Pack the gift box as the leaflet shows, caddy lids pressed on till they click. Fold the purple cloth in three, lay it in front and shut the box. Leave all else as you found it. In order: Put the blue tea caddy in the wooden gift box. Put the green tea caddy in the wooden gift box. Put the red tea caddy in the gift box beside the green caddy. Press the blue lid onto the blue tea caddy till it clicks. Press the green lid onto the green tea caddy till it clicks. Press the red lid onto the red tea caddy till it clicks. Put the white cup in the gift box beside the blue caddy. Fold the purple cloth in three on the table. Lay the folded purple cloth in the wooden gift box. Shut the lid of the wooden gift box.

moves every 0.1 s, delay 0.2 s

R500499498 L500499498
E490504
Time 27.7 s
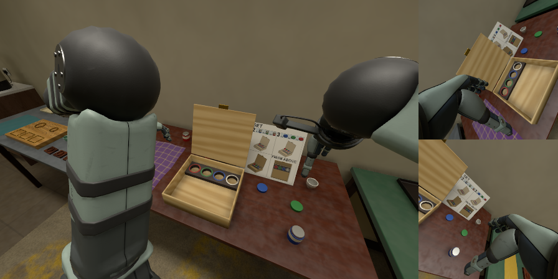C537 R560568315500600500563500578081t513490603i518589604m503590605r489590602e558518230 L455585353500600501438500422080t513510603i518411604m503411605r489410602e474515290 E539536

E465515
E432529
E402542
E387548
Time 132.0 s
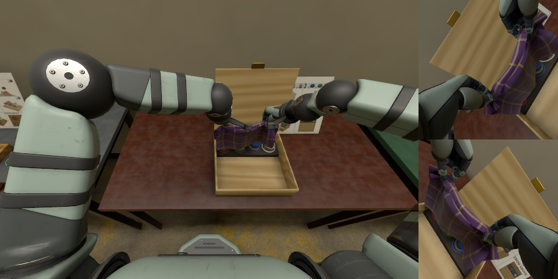C553 R554613346500600500481500598000t513545603i513559605m505538553r492536547e603543275 L513613346500600500479500402000t514454602i513442604m505462553r492464547e452535295 E500553

B496488500
hold
hold
hold
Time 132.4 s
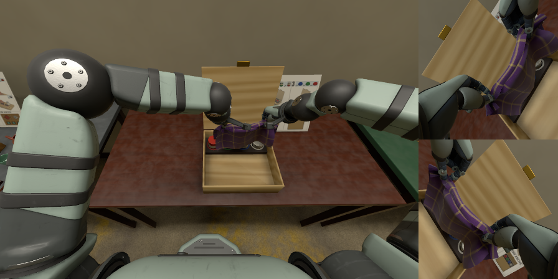C553 R553613346500600500481500598000t513545603i513559605m505538553r492536547e602543275 L513613346500600500479500402000t514454602i513442604m505462553r492464547e451535295 E500553

hold
hold
hold
hold
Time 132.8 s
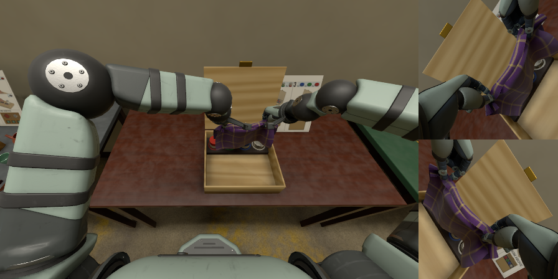C553 R555613346500600500481500598000t513545603i513559605m505538553r492536547e605543274 L514614346500600500479500402000t514454602i513442604m505462553r492464547e454535294 E500553

hold
hold
hold
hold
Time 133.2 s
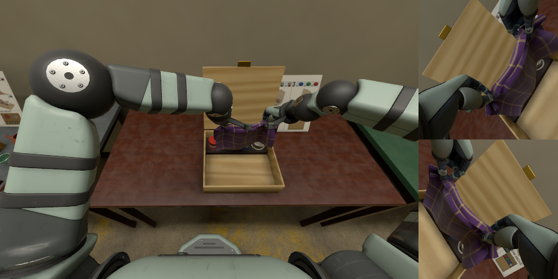C553 R554613346500600500481500598000t513545603i513559605m505538553r492536547e604543274 L514613346500600500479500402000t514454602i513442604m505462553r492464547e453535294 E500553

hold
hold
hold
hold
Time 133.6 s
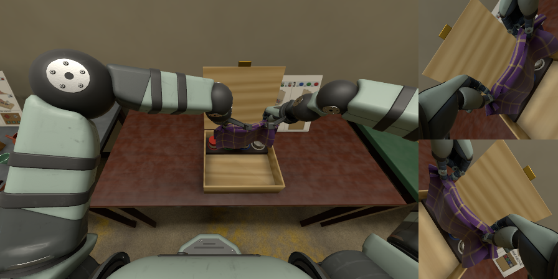C553 R554613346500600500481500598000t513545603i513559605m505538553r492536547e604543274 L514613346500600500479500402000t514454602i513442604m505462553r492464547e454535294 E500553

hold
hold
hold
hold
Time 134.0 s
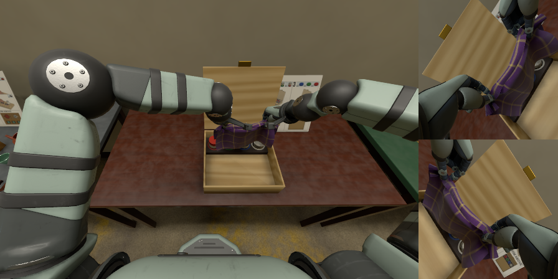C553 R554613346500600500481500598000t513545603i513559605m505538553r492536547e604543274 L514613346500600500479500402000t514454602i513442604m505462553r492464547e454535294 E500553

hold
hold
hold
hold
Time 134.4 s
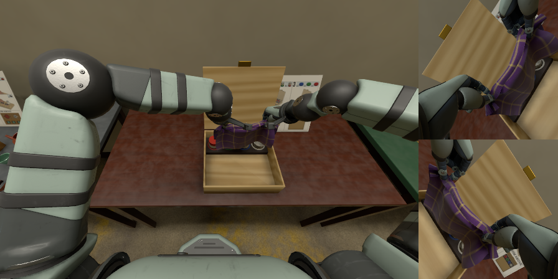C553 R554613346500600500481500598000t513545603i513559605m505538553r492536547e604543274 L514613346500600500479500402000t514454602i513442604m505462553r492464547e453535294 E500553

R499518499 L499515500
R499538499 L500532501
R500549500 L501540501
R500549500 L500541500
R499542498 L499537493
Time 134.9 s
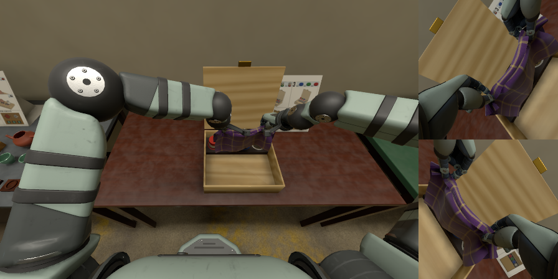C553 R554624346500600500481500598000t513545603i513559605m505538553r492536547e604546277 L514623347500600500479500402000t514454602i513442604m505462553r492464547e455538297 E500553

R499534495 L499532487
R499524489e504516503 L499529484
R499518482500500500500e506514499 L499528483
R499516475497500499500 L499525478497500501500
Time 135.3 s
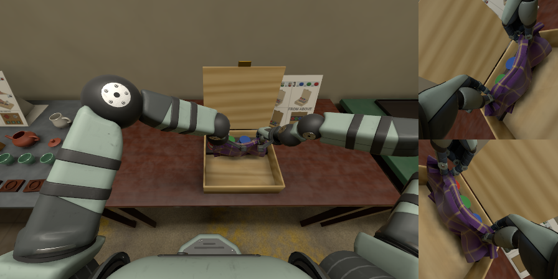C553 R555642344500600500481500598000t513545603i513559605m505538553r492536547e604554281 L514639343500600500479500402000t514454602i513442604m505462553r492464547e458547300 E500553

R499517470494500499500 L499521474494499502500
R498517470493500499500 L499520472492499502500
R499520471492500498500 L499520472492500501500
R499523475492500498500 L499522475493500501500e502518505
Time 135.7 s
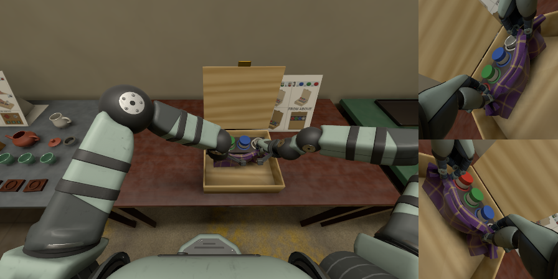C553 R554650334501600494481506598000t513545603i513558605m505538553r492536547e606558281 L514649334498600494480494402000t514454602i513442604m505462553r492464547e461552302 E500553

R499526479493500499500 L499524479494500501500e504521505
R499526482495500499500 L499525483494500501500e506518503
R499524486496500499500 L499523485495500501500e506516502
R499519489497500499500 L499518488497500501500
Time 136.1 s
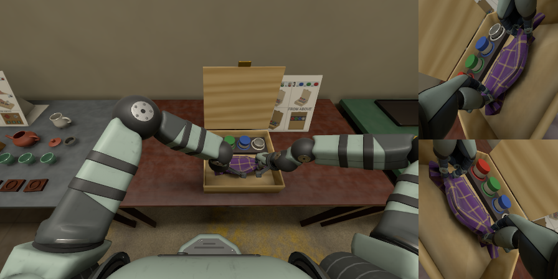C553 R554661323503599483481517597000t513545603i513558605m505538553r492536547e605562283 L514660324497599484480483403000t514454602i513442604m505462553r492464547e463559304 E500553

R499514492497500499500 L499514492498500500500
R499507496 L499507496
hold
hold
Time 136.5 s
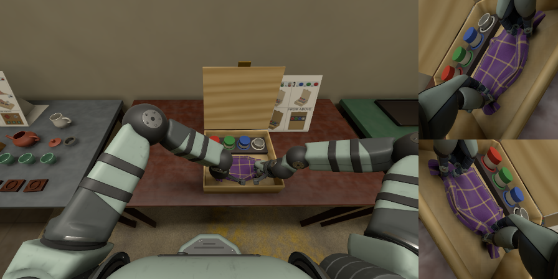C553 R554668319504598478482522596000t513545603i513558605m505538553r492536547e603566286 L514668319496598479480479404000t514454602i513442604m505462553r492464547e465565304 E500553

hold
Rt501509496i501488497m501500500r500500501 Lt500493497i501511497m500501500
R499499499t500492501i500497499m500498503r500499504 Lt499510502i500502500m500500502r500501503
Rt499474503i499507501m500497505r500499504 Lt500524503i500493501m500500505r500502506
Rt499466502i499511501m500499504r500498506 Lt499533502i500488501m500501505r500502506
Rt499473500m500500505r500499506 Lt500527500m500500505r500500505
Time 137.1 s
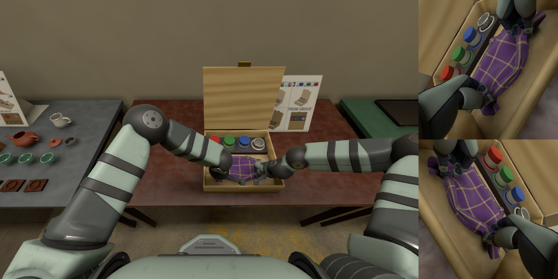C553 R554669319504598478482522596000t513544603i513558605m505538554r492536548e603567286 L514668319496598479480479404000t513456603i513443604m505462554r492465548e465566304 E500553

Ri500505500m500501505 Lm500500504r500500503
Rr500500502 Lt500506499m500500504
Lm500501502
hold
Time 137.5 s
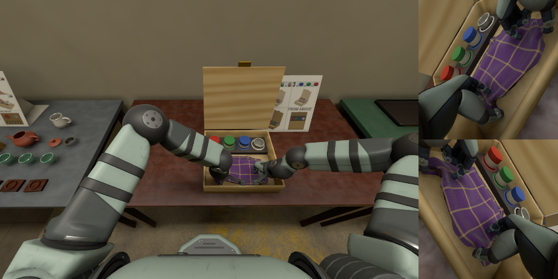C553 R554669319504598478482522596026t512513605i512568606m505536560r492534555e603567286 L514668319496598479480479404026t513486605i513432605m505463560r492466554e465565304 E500553

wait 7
L499499499
hold
R499498499 L499498499
R499497499 L499497499
R499497499
hold
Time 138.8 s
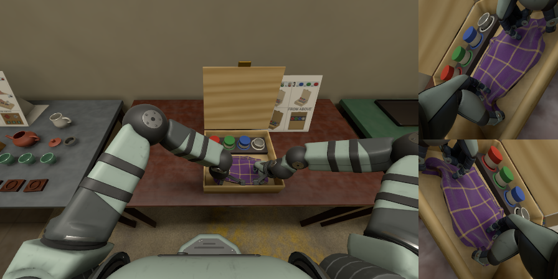C553 R554668319504598478482522596030t512510604i512569606m505537563r492534556e603566286 L514667319496598479480479404029t513490604i513432605m505464562r492466555e465565304 E500553

hold
hold
R499482501 L498483501
R499464504e506482490 L497466504
R498453507e504476489 L491457505
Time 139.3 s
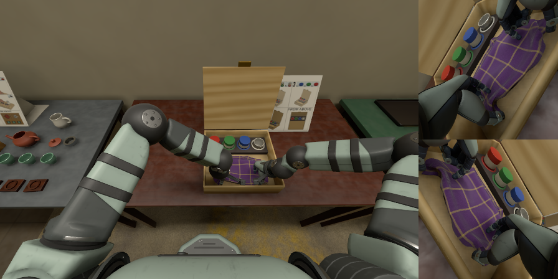C553 R554668319504598478482522596030t512510604i512569606m505537563r492534556e603566286 L514667319496598479480479404029t513490604i513431605m505464562r492466555e464565304 E500553

R497450509501500501500 L484455506
R497449513502500503500 L474459508
R497450516503501506500 L466466509
R497451519505501509500 L459476509
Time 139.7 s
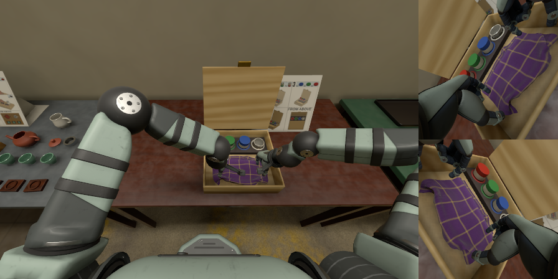C553 R554650322503598479481521596030t512510604i512569606m505537563r492534556e605556281 L510650322496598479480479404029t513490604i513431605m505464562r492466555e457552303 E500553

R496452521506501511500 L454484509e454490494
R495453523506502512500 L452491507e453497493
R495455525506502512500 L450497507e454500491
R495455526506502512500 L450499507e456501489
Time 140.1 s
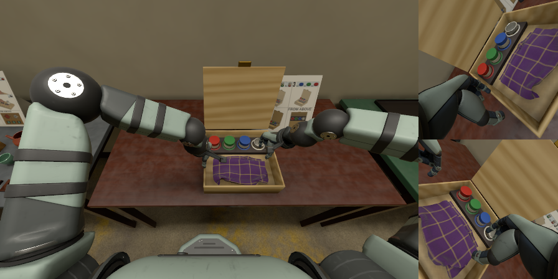C553 R552628331491599486481512597030t512510604i512569606m505537563r492534556e609550272 L494639326496598479480479404029t513490604i513431605m505464562r492466555e439543300 E500553

R495455525507502512500 L453499506e459503487
R495456524507502512500 L459500505
R495455525507502512500 L466500504
R495456525506502512500 L477499503
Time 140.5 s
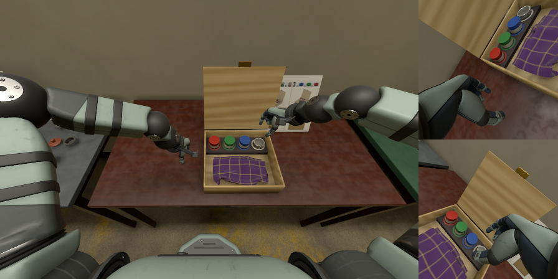C553 R550609343472596496483499599030t512510604i512569606m505537563r492534556e611548268 L473638330496598479480479404029t513490604i513431605m505464562r492466555e420543295 E500553

R495456525506502512500 L485499502
R495456526506501511500 L492500501
R494458527506501510500
R494460529506502510500
